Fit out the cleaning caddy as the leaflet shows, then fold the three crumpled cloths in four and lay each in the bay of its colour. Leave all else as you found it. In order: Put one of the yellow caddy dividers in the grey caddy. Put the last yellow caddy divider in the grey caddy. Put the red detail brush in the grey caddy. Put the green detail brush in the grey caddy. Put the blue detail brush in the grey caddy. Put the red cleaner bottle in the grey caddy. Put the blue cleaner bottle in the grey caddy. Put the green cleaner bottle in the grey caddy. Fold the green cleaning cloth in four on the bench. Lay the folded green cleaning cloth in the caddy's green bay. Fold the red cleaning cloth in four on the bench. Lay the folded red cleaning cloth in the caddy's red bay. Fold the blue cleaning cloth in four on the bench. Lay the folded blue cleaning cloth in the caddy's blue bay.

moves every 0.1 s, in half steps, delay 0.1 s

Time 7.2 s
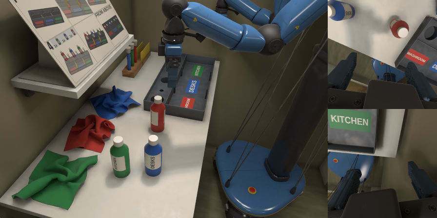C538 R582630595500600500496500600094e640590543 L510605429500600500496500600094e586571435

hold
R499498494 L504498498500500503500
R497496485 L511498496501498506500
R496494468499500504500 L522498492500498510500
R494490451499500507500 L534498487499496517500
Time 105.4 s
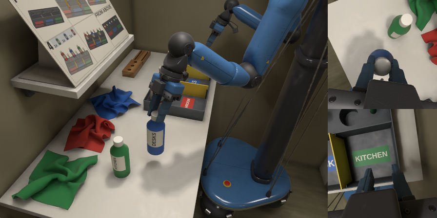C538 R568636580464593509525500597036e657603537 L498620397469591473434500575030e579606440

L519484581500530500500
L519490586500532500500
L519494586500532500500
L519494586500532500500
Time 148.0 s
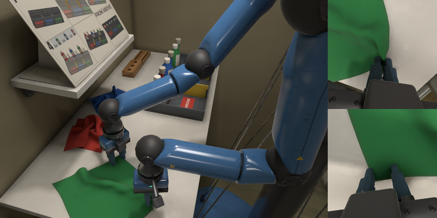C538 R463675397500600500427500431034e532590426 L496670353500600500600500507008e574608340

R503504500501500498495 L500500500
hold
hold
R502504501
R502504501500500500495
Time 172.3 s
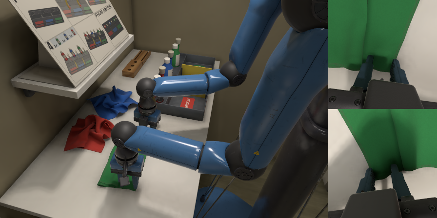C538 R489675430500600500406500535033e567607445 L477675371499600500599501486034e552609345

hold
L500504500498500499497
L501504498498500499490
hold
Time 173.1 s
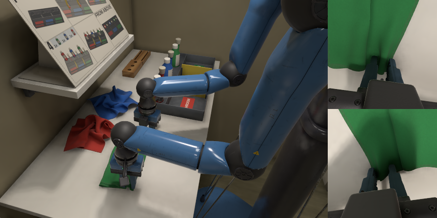C538 R489675430500600500406500535023e567607445 L477675371500600500599500486024e552609345

hold
R502504501500500497497 L500504500500502500496
R502504501500500497497
R500506500500500500500
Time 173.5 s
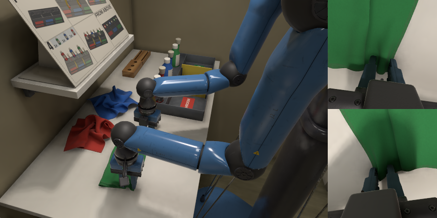C538 R489675430500600500406500535020e567607445 L477675371499600500599501486024e552609345

L501504498500500497497
hold
hold
R502504501500498500496 L500504500500500500496
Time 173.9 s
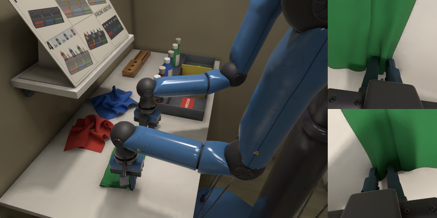C538 R489675430500600500406500535020e567607445 L477675371500600500599500486018e552609345

hold
hold
R500504500501500498497
hold
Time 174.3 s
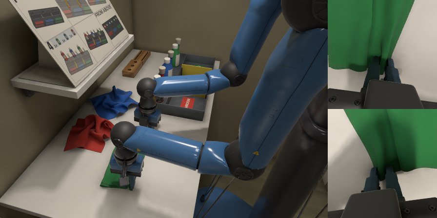C538 R489675430500600500406500534013e567608445 L477675371500600500599500486014e552609345

hold
R500504500500500500497 L501504498500500500496
R500506500500500500497
R502504501498500499497
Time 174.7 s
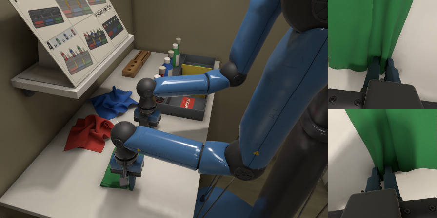C538 R489675430500600500406500534011e567607445 L477675371499600500599501486014e552609345

hold
hold
hold
R502506501501500498497
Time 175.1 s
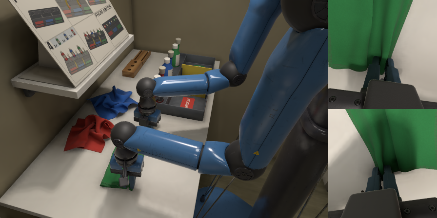C538 R489675430500600499406500534010e567607445 L477675371499600500599501486014e552609345

R500506500501500498506 L501504498498500499497
R502504501500500500506
hold
hold
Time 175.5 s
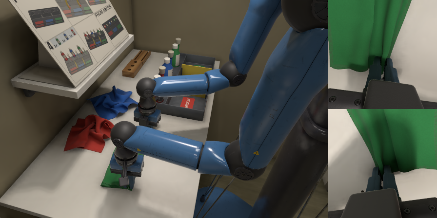C538 R489675430500600499406500534009e567607445 L477675371500600500599500486010e552609345

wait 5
R500498500 L500496500500500500500
R500488500502500501500 L497488500502500501500
R498472499502498504500 L493472502502502504500
R498458499502498507500 L492456504501504506500
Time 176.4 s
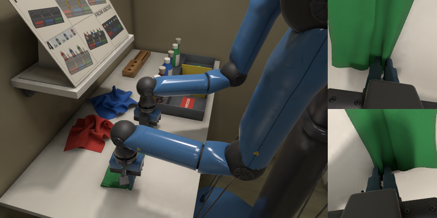C538 R489673430499600500406499534009e567608445 L476673371499600500599501486010e552609345

R496444499502496507500 L489444504501504508500
R493436499504496508500 L485436506502504510500
R487430500504496511500 L482430506502504510500
R482428503503496513500 L476426506503504513500
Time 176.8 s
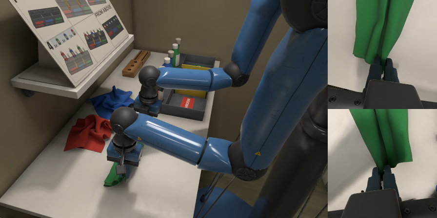C538 R488660430493600502405492531009e570608445 L473660372493600502598508482010e553609345

R476424504504494514500 L474422507503506515500
R473420504506494515500 L474420507503506515500
R473418504506496515500 L472420505503506515500
R472420505506496515500 L472422505503504515500
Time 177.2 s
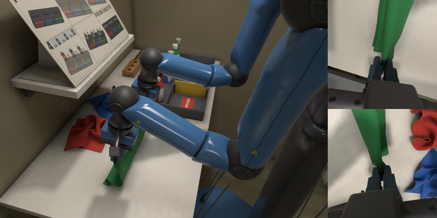C538 R482643431482598505406481527009e569608444 L468643374481598505596519479010e551609345

R469424506506496515500 L471424507503504515500
R465428507504496517500 L468428507503502515500
R462434508503498515500 L464434509503502515500
R464440509504500514500 L464440509503500515500
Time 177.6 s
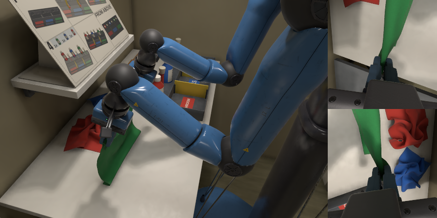C538 R475627432470595507408469523009e564607443 L461626375470595507592531477010e546608347

R467446509504500514500 L467448509504500514500
R472456508503500513500 L471456507503500513500
R481468505502500510500 L481468505502500510500
R487480503 L489478504501500506497
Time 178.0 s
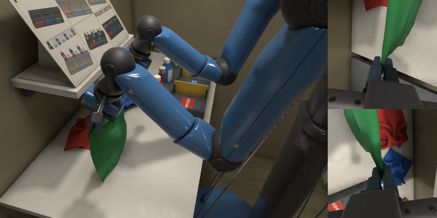C538 R469616434461591510411460523009e558605442 L454616377460591510589541478010e540607349

R494490501500500503500 L494488501500500503500
hold
hold
hold
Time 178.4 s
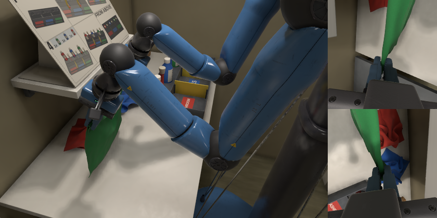C538 R467614434459591510412458522009e557605442 L453614377459591510588542478009e539607350

hold
hold
hold
hold
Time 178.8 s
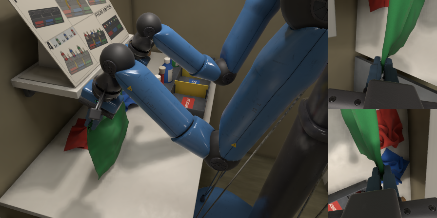C538 R467614434459591510412458522009e557605442 L453614377459591510588542478009e539607350

hold
R506502499 L506502499
R513506497 L513506497
R524512494500500497500 L524514494500500497500
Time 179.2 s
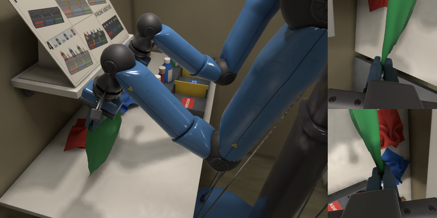C538 R468614434459591510412458522009e557605442 L454614377459591510588542478009e539607350

R533520491 L533522491499500494500
R545532490499500494500 L545532490499500494500
R551540488498500493500 L551538488498500493500
R556546486498500490500 L554546485498500493500
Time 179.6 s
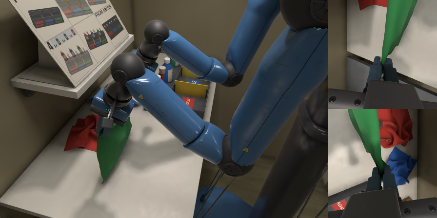C538 R476620432462592510411461523009e564607443 L462620375462592509589539478009e546608347

R556552486498500490500 L554552485498500490500
R553554487498500490500 L556556486498500490500
R553556487496500489500 L553556487498500490500
R554556488496500489500 L553556487496500489500
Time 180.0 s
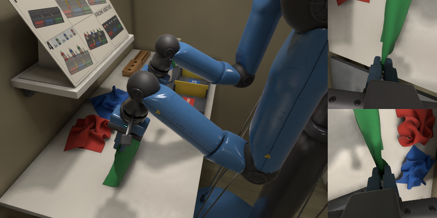C538 R488632429469595508408468523009e575609445 L474632372469595508592532477009e559609343

R554556488496500489500 L553556487497500487500
R553556487497500487500 L553556487497500487500
R551556488497500487500 L553556487497500487500
R553556489496500489500 L553556487496500489500
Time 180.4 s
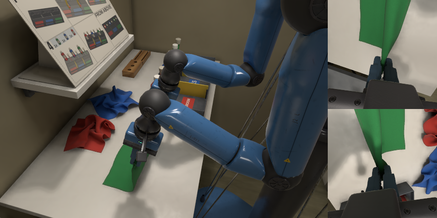C538 R500644426478597506406477524009e584609448 L485644369477597505594523476009e569608339

R553556487496500489500 L553556487496500489500
R550554487497500487500 L550554487499500489500
R547552490496500489500 L549552488499500489500
R545550490496500489500 L544548487497500487500
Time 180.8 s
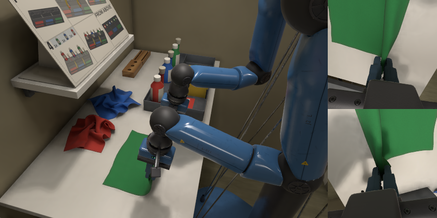C538 R511657423486599504404486525009e592609451 L496657366486599504596515476009e578607335

R542546490498500490500 L541546488496500489500
R540544489497500487500 L540544489498500490500
R537542489496500489500 L538544492498500490500
R532540493498500490500 L532540493498500490500
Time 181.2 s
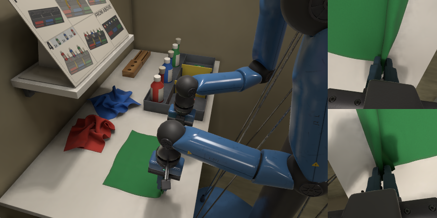C538 R520667421495600501403494525009e596608453 L506667363494600501597506476009e583605333

R528536495498500493500 L526534493499500492500
R521528497498500496500 L519526495499500494500
R513520497498500496500 L514520496498500496500
R507512498 L508514496
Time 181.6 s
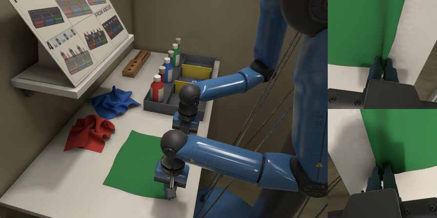C538 R526674420499600500403499525009e598608454 L511674362499600500597501476009e585604332

R504506498 L504508498
hold
R503504500
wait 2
R502504501501500498510 L501504498500500500507
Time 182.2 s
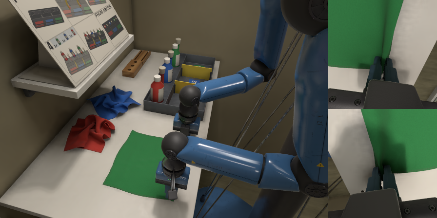C538 R526675420500600500403500525009e598608454 L512675362500600500597500476009e585604332

R502504501501500498507
hold
hold
R500504500500500500505 L500504500500500497508
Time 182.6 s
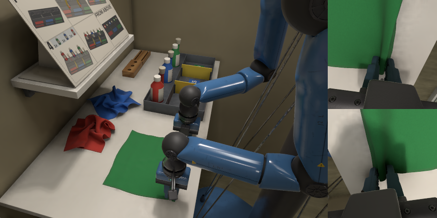C538 R526675420500600500403500525019e598608454 L512675362499600500597501476016e585604332

hold
L500504500500500500500
hold
R500504500500500500508 L500504500500500500508
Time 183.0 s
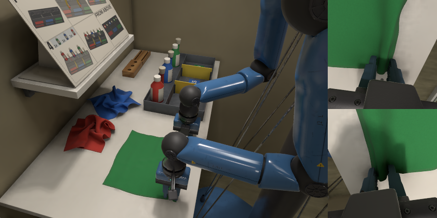C538 R526675420500600500403500525024e598608454 L512675362500600500597500476023e585604332

hold
hold
hold
R500504500501500498509 L500504500500500500509
hold
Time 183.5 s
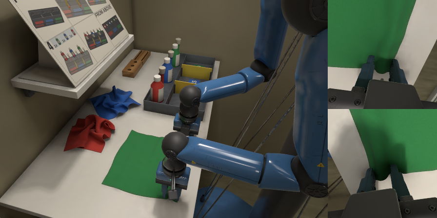C538 R526675420500600500403500525031e598608454 L512675362500600500597500476031e585604332

hold
hold
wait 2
R499504502500500500503 L500504500498500499503
R499504502500500500503 L500504500498500499503
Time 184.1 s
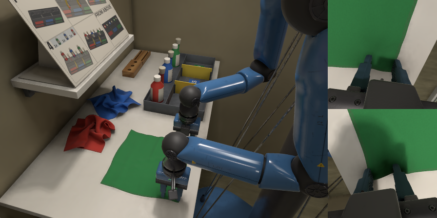C538 R527675420500600500403500525040e598608454 L512675362499600500597501476040e585604332

R500504500498500499503 L500504500501500498503
hold
L500504500500500500500
R499504502500500500497
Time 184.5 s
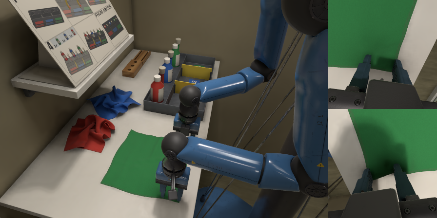C538 R527675420500600499403500525043e598608454 L512675362500600500597500476042e585604332

hold
hold
R500504500501500498509
hold
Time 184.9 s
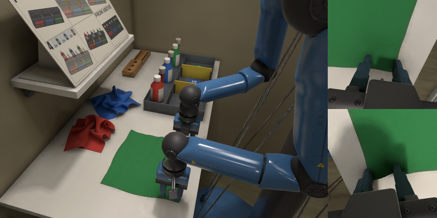C538 R526675420500600499403500525040e598608454 L512675362500600500597500476042e585604332

hold
hold
hold
R499500502 L499498502
R499492502 L497492500
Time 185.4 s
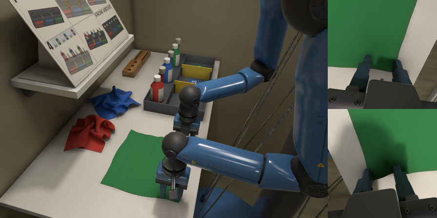C538 R526675420500600500403500525042e598608454 L512675362500600500597500476043e585604332

R495482503 L494480501500500500497
R490470502 L490470502
R479464503 L479464506
R465462507 L467462509500500500503
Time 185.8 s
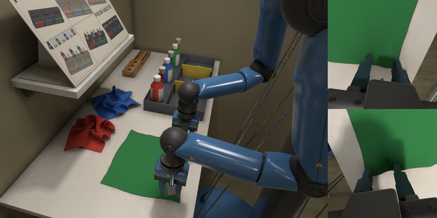C538 R525670420501600500403501525042e597608454 L510670362500600500597500476040e585605332

R451462512 L453462513
R443464512500500500503 L443464515500500500504
R439464514 L438464516
R438466516 L436466517
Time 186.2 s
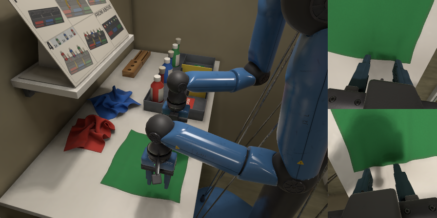C538 R514662423500600499403501525043e590609450 L499662365499600500597501476044e576607336

R442468514 L443470515
R451474512 L453474513
R465480507 L467480509
R479488503 L479486506
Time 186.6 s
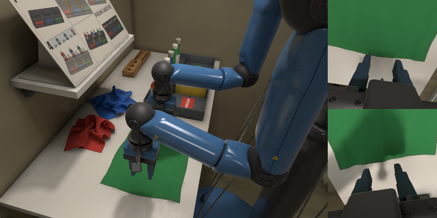C538 R502656426501600499403501525045e579609446 L487656368500600500597500476044e563609341

R492494501 L490494502
hold
hold
R501508498 L501506498
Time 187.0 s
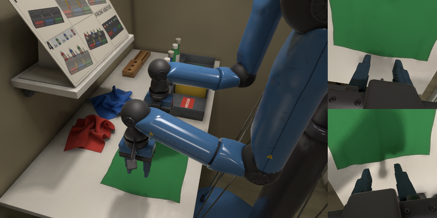C538 R500655426501600500403501525045e576609446 L486655369500600500597500476044e560609342

R501516498 L501516498
R503528497 L501530496500502500500
R504540493500502500500 L501540493
R505548491 L501548493500502500500
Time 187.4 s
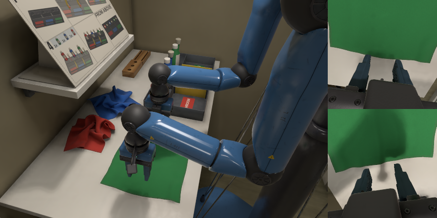C538 R501659425501600500403501525045e577609446 L486659368500600500597500475044e561609342

R506554492 L501552493
R505550494500502500500 L501550496500502500500
R504544495 L501544496
R501534498 L500534497
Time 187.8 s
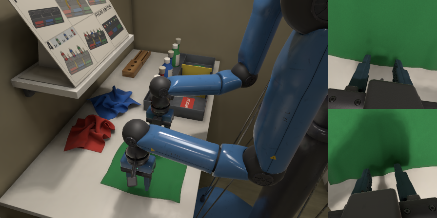C538 R501670424501600500404501527045e578609446 L486671367500600500596500474044e562609342

R501524498 L501524498
R501516498 L500514500
R500510500 L500510500
R500506500500500500497
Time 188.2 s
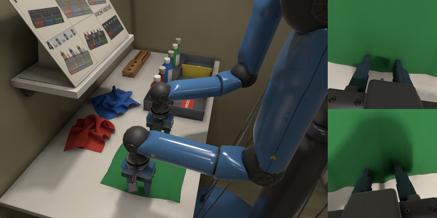C538 R502675423500600500404500527045e577609446 L486675366500600500596500474044e562609342

hold
hold
R500506500500500500509
hold
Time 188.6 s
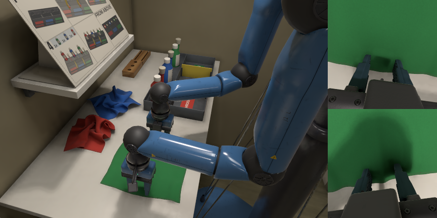C538 R501675423500600500404500527042e577609446 L486675366500600500596500474044e561609342

hold
hold
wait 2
R502506501498500499496 L500504500500500500496
hold
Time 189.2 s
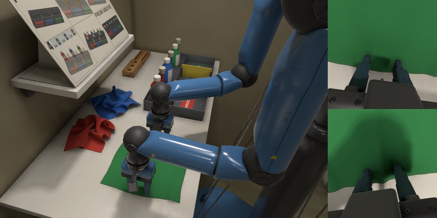C538 R501675423500600500404500527043e578609446 L486675366500600500596500474044e561609342

hold
hold
R503506500501500498497 L500504500500500500506
hold
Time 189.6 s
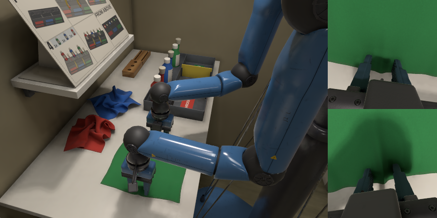C538 R501675423500600499404500527040e578609446 L486675366499600500596500474040e562609342

hold
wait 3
R502506501500500500503
hold
hold
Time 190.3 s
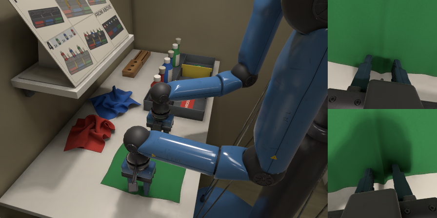C538 R501675423499600500404499527037e578609446 L486675366499600500596501474039e562609342

hold
R502506501500500497497
hold
hold
